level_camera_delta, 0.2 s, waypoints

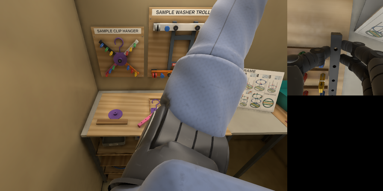R 517 637 783, 5 100 8, 100 -5 1, 14, tips 0 -18 176, 15 18 178, -15 18 178. Base. Head -70 37. Camera 1551, 0 62 78, 100 0 0

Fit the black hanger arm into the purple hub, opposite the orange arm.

R493459499500499500487t500524489i500482493m500480492 B500500500 E500500
